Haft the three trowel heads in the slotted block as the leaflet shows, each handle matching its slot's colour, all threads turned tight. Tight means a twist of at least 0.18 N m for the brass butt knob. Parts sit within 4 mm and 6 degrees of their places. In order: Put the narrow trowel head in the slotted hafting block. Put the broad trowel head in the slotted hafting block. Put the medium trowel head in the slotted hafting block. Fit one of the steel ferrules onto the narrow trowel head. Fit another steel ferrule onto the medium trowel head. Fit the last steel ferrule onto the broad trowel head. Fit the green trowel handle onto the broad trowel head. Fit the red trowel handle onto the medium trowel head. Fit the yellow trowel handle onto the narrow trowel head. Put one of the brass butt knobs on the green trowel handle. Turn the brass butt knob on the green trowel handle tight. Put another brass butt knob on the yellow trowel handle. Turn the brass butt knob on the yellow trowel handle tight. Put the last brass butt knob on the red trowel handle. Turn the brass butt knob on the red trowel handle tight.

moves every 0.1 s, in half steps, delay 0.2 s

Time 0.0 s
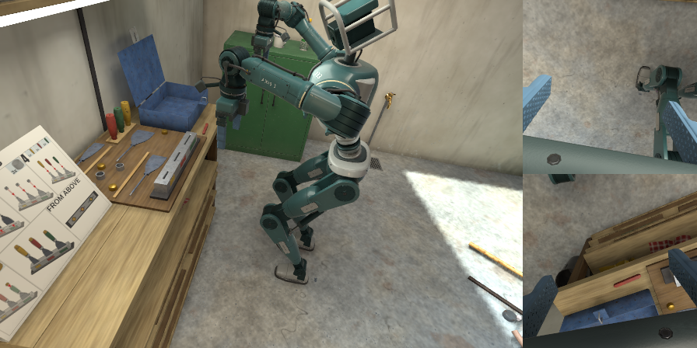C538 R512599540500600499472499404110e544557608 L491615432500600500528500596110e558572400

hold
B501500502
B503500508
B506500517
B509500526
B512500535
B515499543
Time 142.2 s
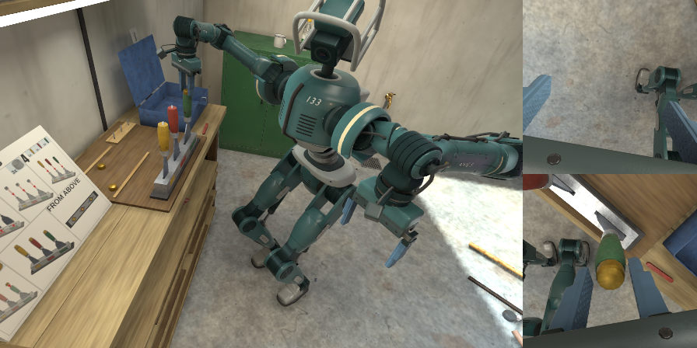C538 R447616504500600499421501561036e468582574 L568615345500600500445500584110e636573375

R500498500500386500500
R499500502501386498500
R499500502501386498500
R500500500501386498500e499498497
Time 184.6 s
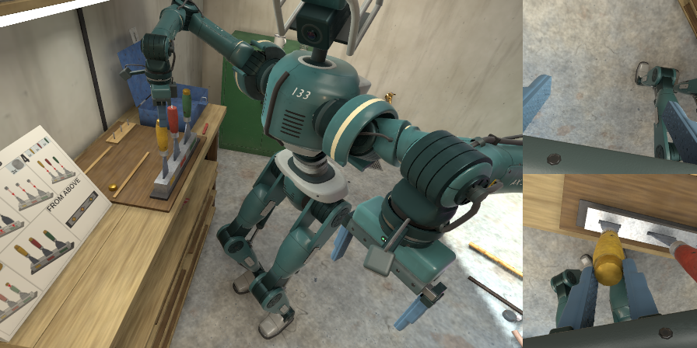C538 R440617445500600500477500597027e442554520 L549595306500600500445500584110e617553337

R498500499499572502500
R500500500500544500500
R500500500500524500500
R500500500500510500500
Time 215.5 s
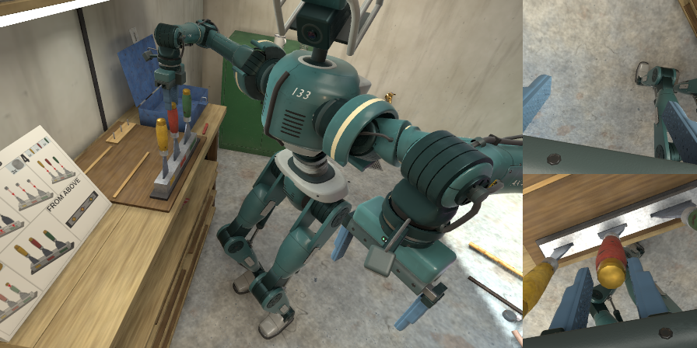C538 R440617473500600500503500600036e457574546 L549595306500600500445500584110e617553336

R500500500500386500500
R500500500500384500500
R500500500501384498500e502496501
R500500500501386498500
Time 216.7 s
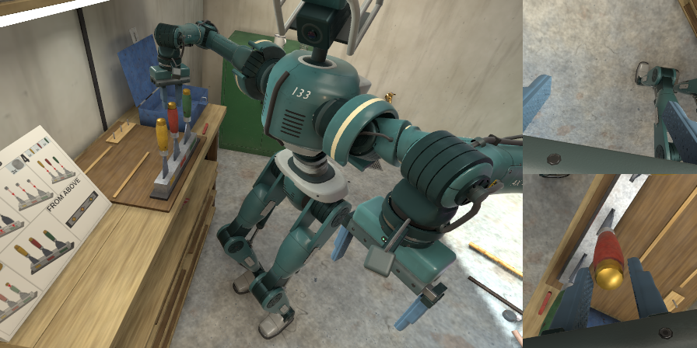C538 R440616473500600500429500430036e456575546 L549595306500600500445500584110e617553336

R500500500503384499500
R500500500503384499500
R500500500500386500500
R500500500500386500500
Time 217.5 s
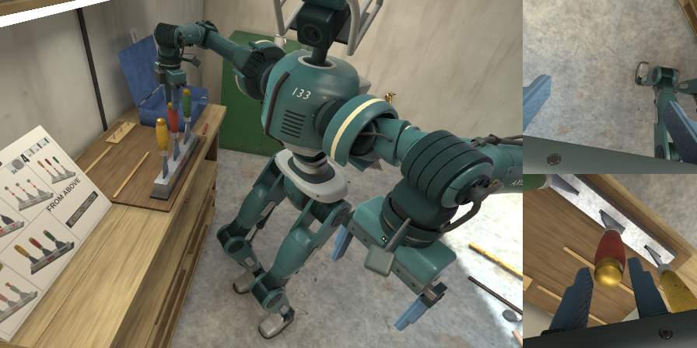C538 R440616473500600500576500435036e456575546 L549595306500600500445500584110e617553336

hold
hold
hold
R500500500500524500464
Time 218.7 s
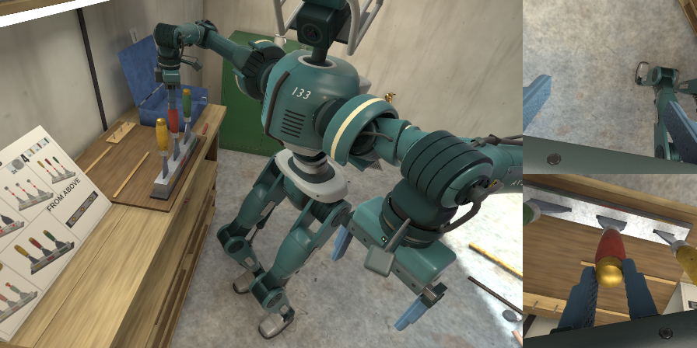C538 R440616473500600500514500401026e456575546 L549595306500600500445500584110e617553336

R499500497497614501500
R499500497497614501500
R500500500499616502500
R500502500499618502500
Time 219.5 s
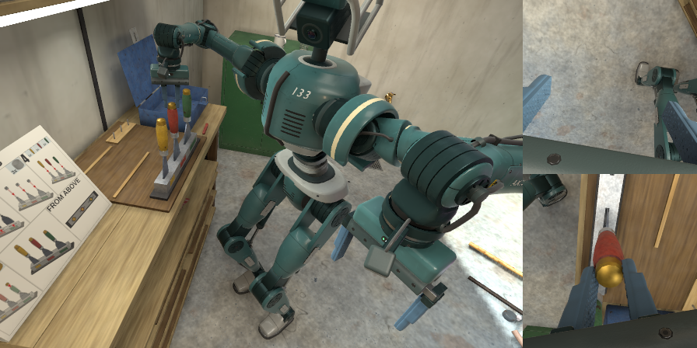C538 R440616473501600500401501485025e456574546 L549595306500600500445500584110e617553336

R500500500499616502500e504494500
R500500500499616502500
R498500499499616502500
R498500499499616502500
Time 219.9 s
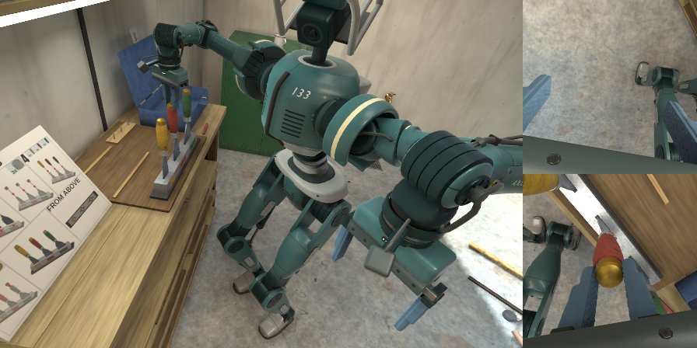C538 R440616473500600500429500570025e457574546 L549595306500600500445500584110e617553336

R500500500497616501500
R500500500497614501500
R497502501497616501500
R498502499498614499500
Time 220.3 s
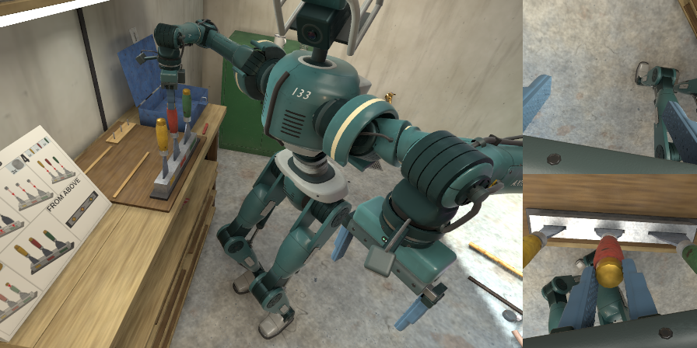C538 R440616473500600500504500600025e457574546 L549595306500600500445500584110e617553336

R498502499497616501500
R498500499499616502500e503496503
R497500501499612502500
R498500499499594502500
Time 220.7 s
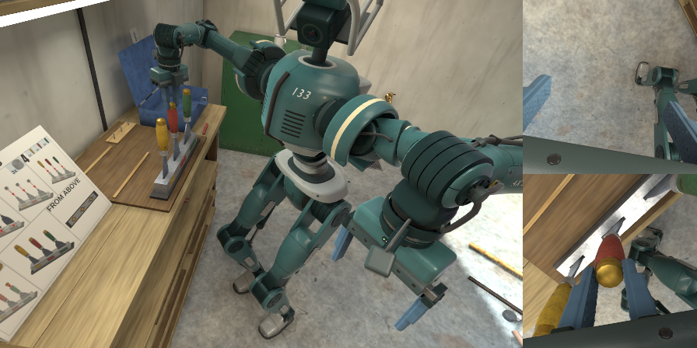C538 R440616473500600500576500565026e456574546 L549595306500600500445500584110e617553336

R500500500499568502500
R500500500499538502500
hold
hold
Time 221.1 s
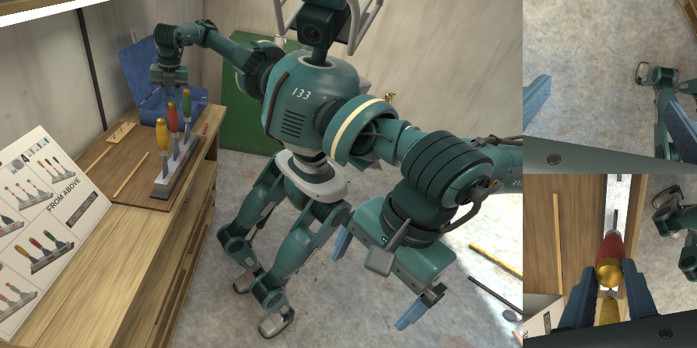C538 R440616473500600501599500511026e456574546 L549595306500600500445500584110e617553336

hold
R498500499500476500510
R498500499500450500500
R500500500500422500500
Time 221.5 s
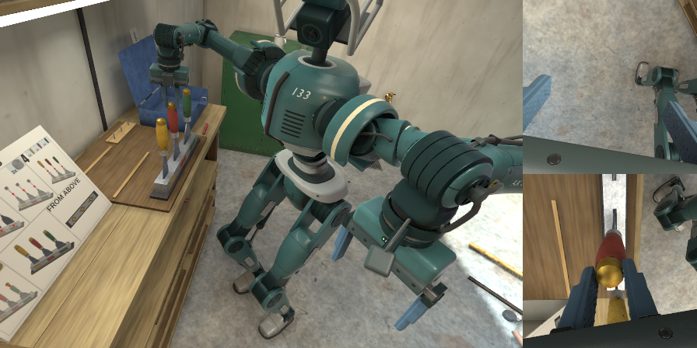C538 R440616473500600500600500510026e456574546 L549595306500600500445500584110e617553336

R500500500500400500500
R500500500500388500500
R500500500500386500500e505494502
R502502501501386498500
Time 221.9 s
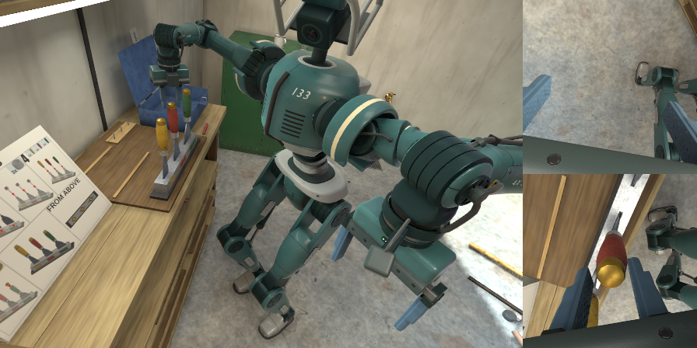C538 R440616473500600500582500557036e456574546 L549595306500600500445500584110e617553336

R500500500500386500500
R500500500502388501500
R499500502502386501500
R500500500501384498500
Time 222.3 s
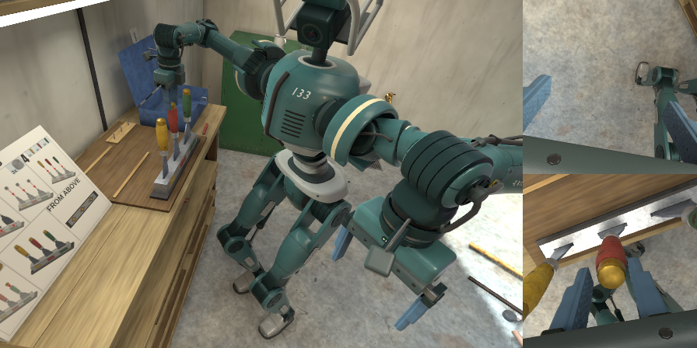C538 R440617473500600500505500600036e457574546 L549595306500600500445500584110e617553336

R500500500501386498500
R500500500500386500500
R500500500500386500500
R500500500500386500500
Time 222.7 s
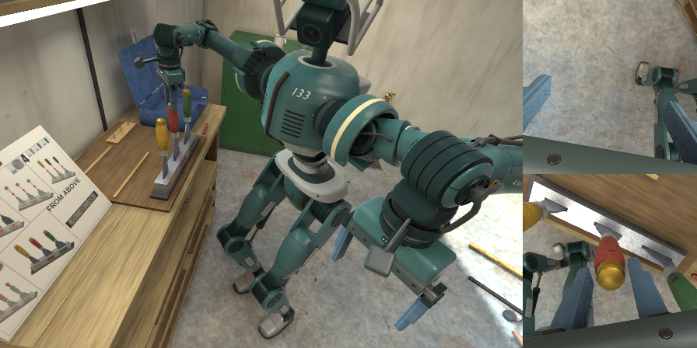C538 R440616473500600500430500572036e457575546 L549595306500600500445500584110e617553336

R500500500501386498500
R500500500501386498500e502496501
R500500500502386501500
R500500500500386500500
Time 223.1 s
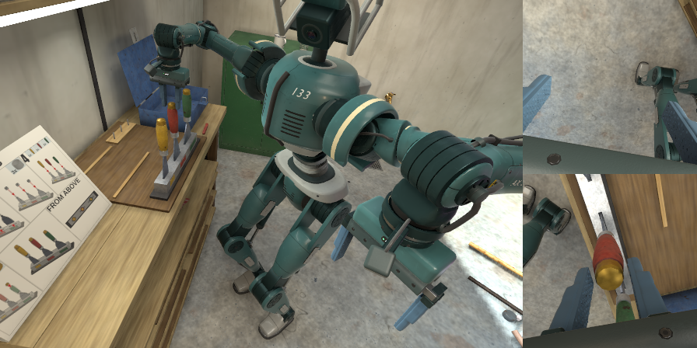C538 R440617473501600500400501498036e457575546 L549595306500600500445500584110e617553336

R500500500501386498500
R500500500501386498500
R500500500500386500500
R500500500500386500500
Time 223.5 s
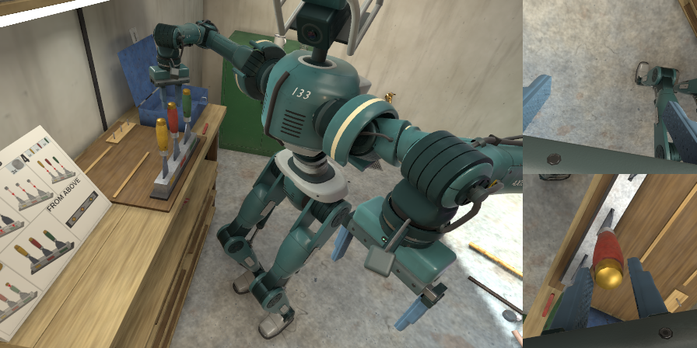C538 R440617473500600500426500432036e457575546 L549595306500600500445500584110e617553336

R500500500502386501500
R500500500502386501500e503492499
R500500500501386498500
R500498500501386498500
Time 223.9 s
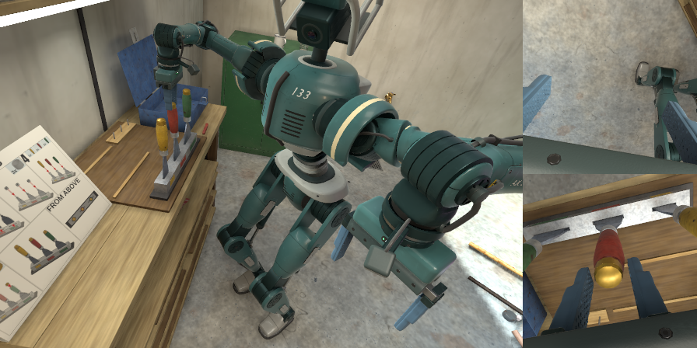C538 R440617473500600500509500400036e456575546 L549595306500600500445500584110e617553336

R500502500503390499500
R500500500500408500500
R500500500500434500500
R500500500500464500500
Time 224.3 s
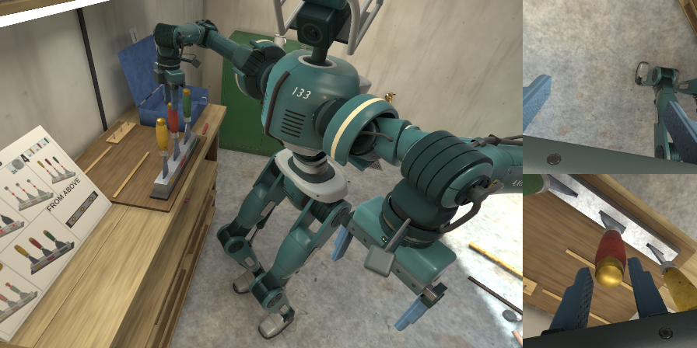C538 R440617473500600500572500431036e456574546 L549595306500600500445500584110e617553336

R500500500
hold
hold
hold
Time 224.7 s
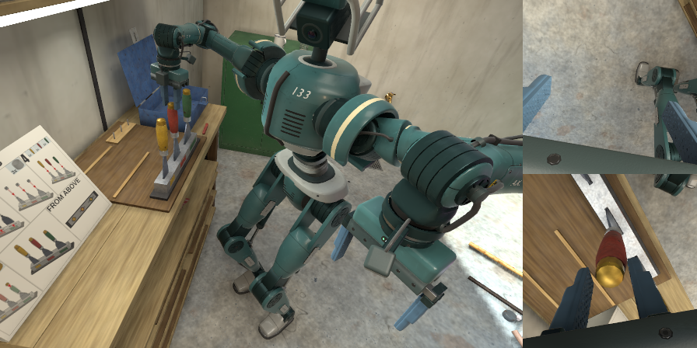C538 R440616473500600500590500456036e456575546 L549595306500600500445500584110e617553336

R500500500500522500464
R500500500500546500500
R502500501500576500500
R502500501499598502500
R503500499499608502500
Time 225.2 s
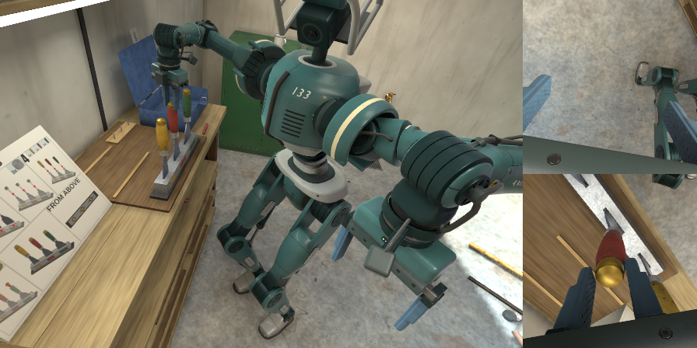C538 R440616473500600500578500438026e456575546 L549595306500600500445500584110e617553336

R503500499498610499500
R503500499498612499500
R503500499497610501500e505496502
R503500499497610501500
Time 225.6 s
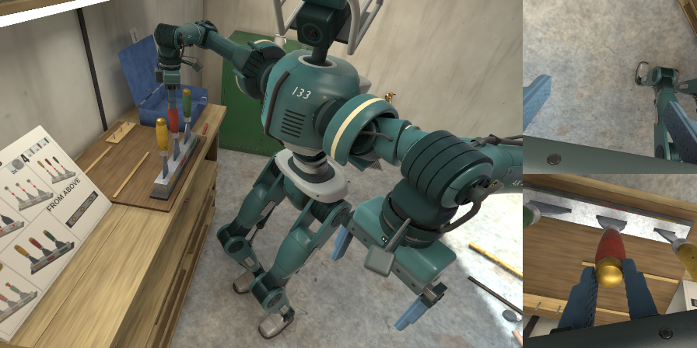C538 R440616473500600501512501401026e456575546 L549595306500600500445500584110e617553336

R501500498497612501500
R501502498497612501500
R501500498497612501500
R503500499497612501500
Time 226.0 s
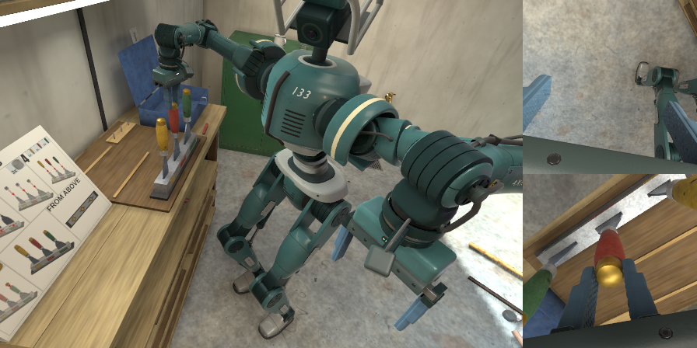C538 R441616473501600501438501422026e456574546 L549595306500600500445500584110e617553336

R503500499499612502500
R503500499499612502500
R500500500499612502500
R500500500499610502500e504496502
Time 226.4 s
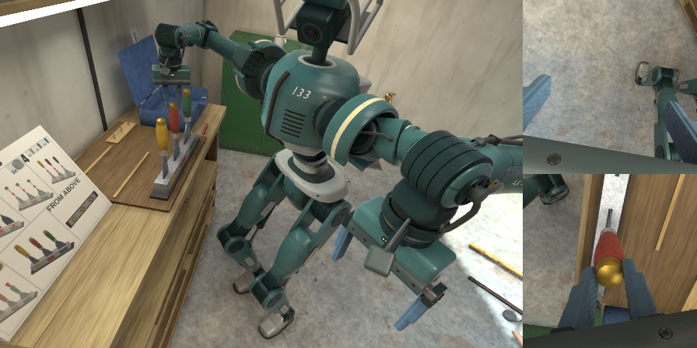C538 R441616473501600500400501490026e457575546 L549595306500600500445500584110e617553336

R500500500499610502500
R503500499499610502500
R503500499499612502500
R502500501500612500500
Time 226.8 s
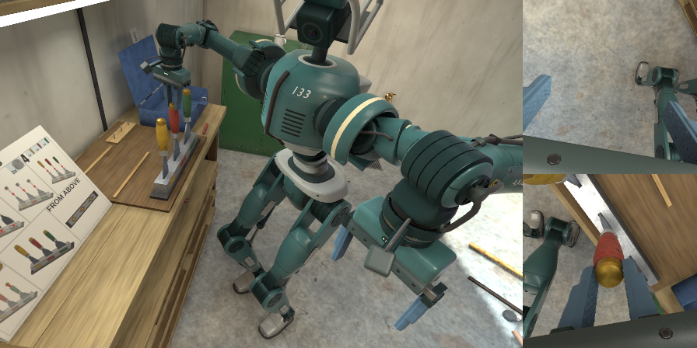C538 R441616473500600500417500556026e457574546 L549595306500600500445500584110e617552336

R502500501500612500500
R502500501500614500500
R502500501500608500500
R501500498499588502500
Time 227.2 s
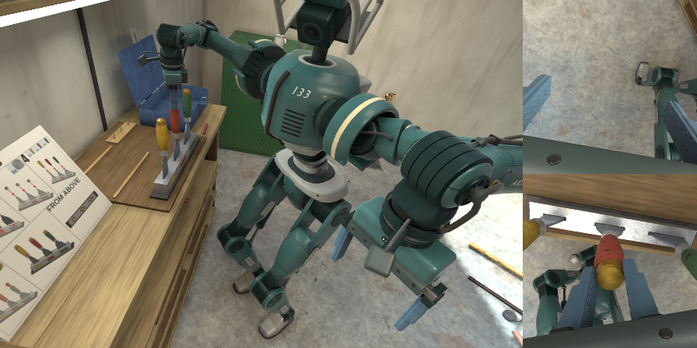C538 R442616473500600500492500600027e457575546 L549595306500600500445500584110e617552336

R500500500499562502500e504494500
R500500500500538500500
R500500500500520500500
R500500500500510500500
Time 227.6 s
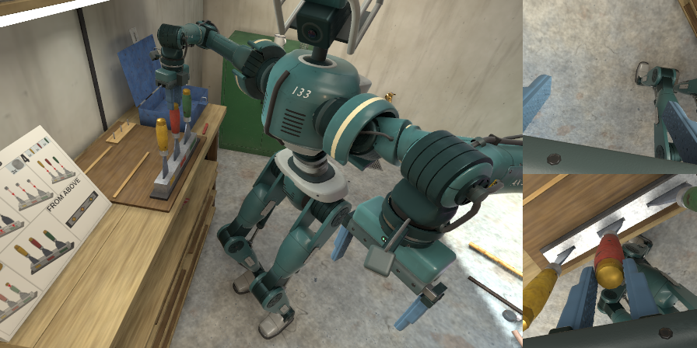C538 R442616473500600500543500590027e457575546 L549595306500600500445500584110e617552336

R500500500500506500500
hold
hold
R500500500500512500500
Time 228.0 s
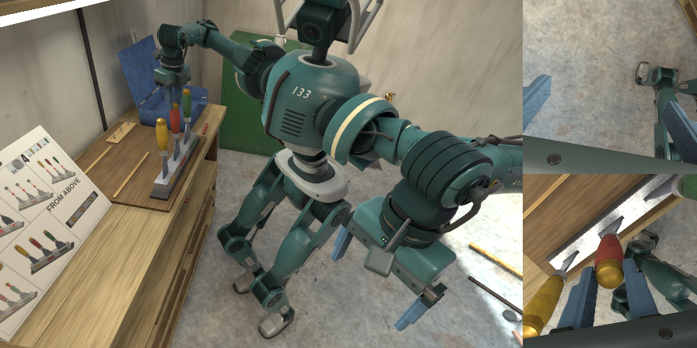C538 R442616473500600500553500585026e457574546 L549595306500600500445500584110e617552336

R500500500500524500500
R500500500500530500500
R500500500500528500500
R500500500500522500500
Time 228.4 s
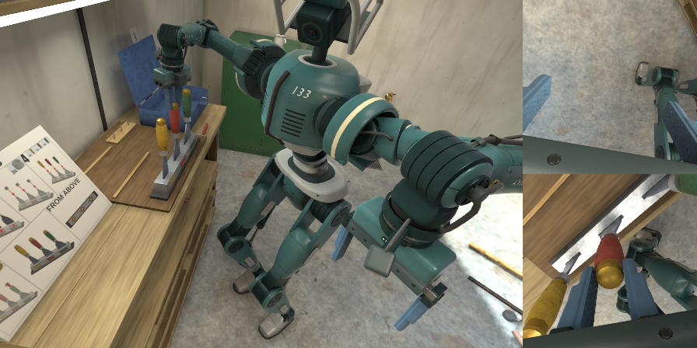C538 R442616473500600500560500580026e457574546 L549595306500600500445500584110e617552336

R500500500500514500500
R500500500500508500500
R500500500500506500500
hold
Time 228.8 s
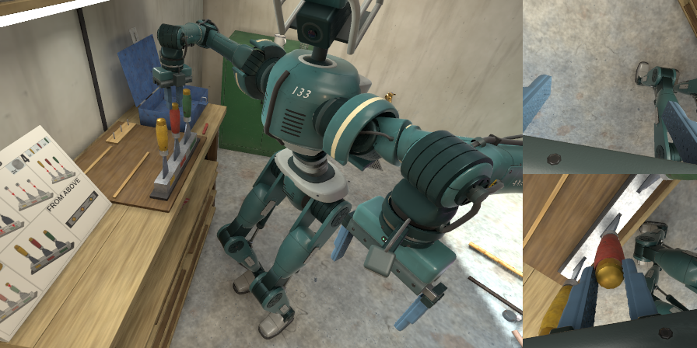C538 R442616473500600500571500570026e457574546 L549595306500600500445500584110e617552336

hold
R500500500500502500512
hold
hold
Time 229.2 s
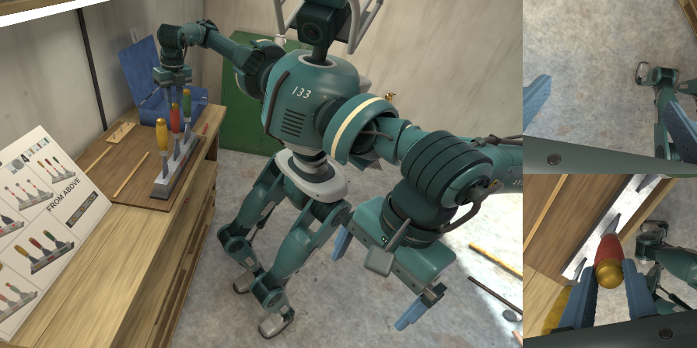C538 R442616473500600500572500569026e457574546 L549595306500600500445500584110e617552336

hold
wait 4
R502500501
hold
hold
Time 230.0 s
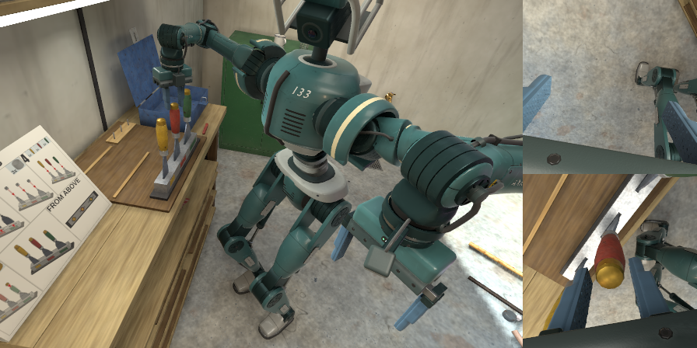C538 R442616473500600500573500568038e457574546 L549595306500600500445500584110e617552336

hold
R500490500
R501474498
R508452493
R517436481
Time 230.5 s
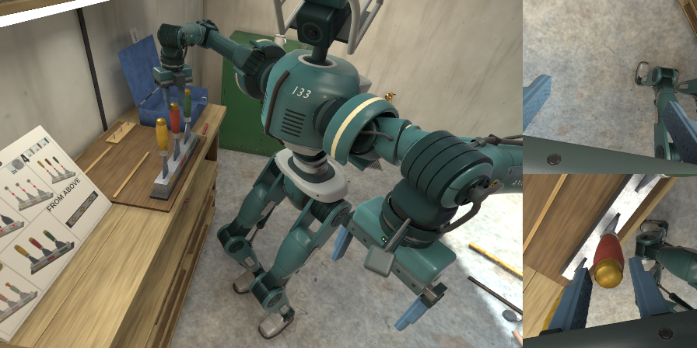C538 R443615473500600500573500568038e457574546 L549595306500600500445500584110e617552336

R535434461e477446468
R551444444e475428454
R556464439500500500500
R551484446
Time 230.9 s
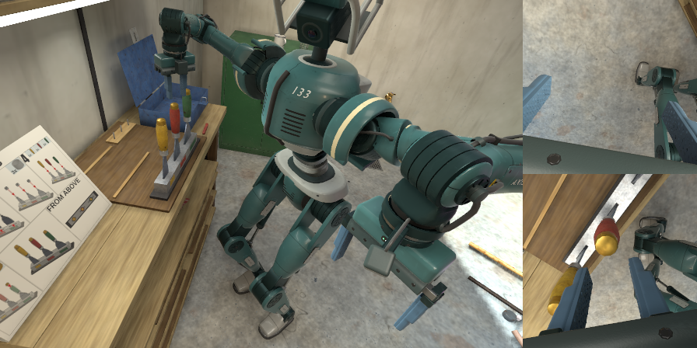C538 R446604469500600500573500568038e454567542 L549595307500600500445500584110e617553336

R538496460
R525500474
hold
R503502497
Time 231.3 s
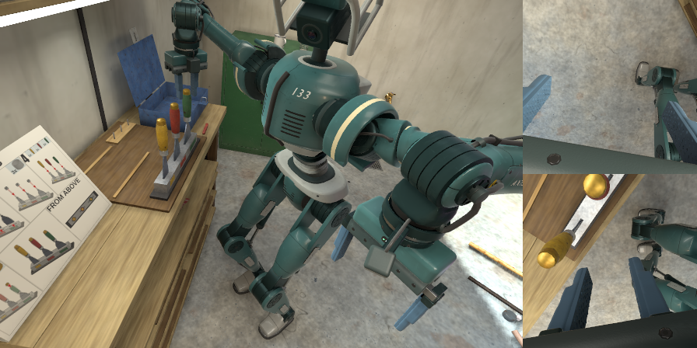C538 R456599458499600501573500568038e449556532 L549595306500600500445500584110e617553336

hold
R500500500
hold
hold
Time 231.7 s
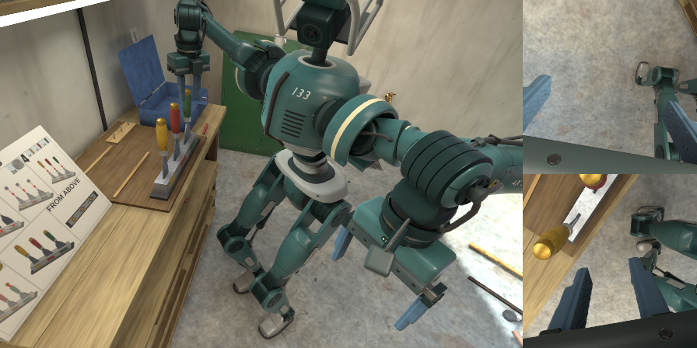C538 R458599457500600500573500568038e448555531 L549595306500600500445500584110e617553336

hold
hold
hold
hold
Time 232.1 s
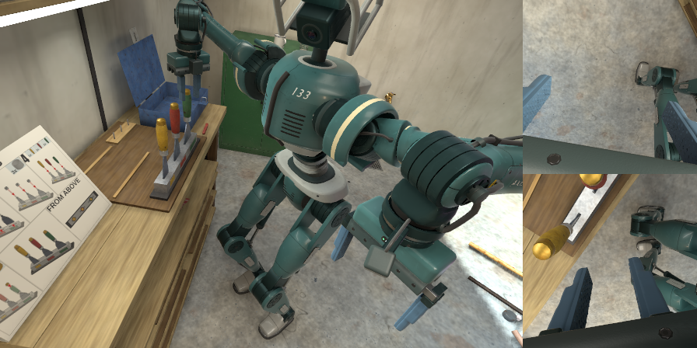C538 R458599457500600500573500568038e448555531 L549595306500600500445500584110e617553336

hold
hold
hold
hold
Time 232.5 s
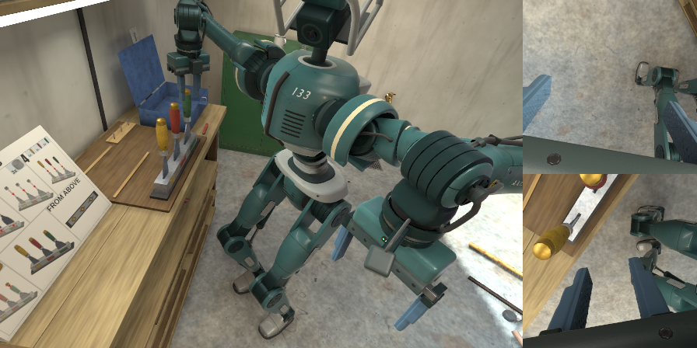C538 R458599457500600500573500568038e448555531 L549595306500600500445500584110e617553336

done
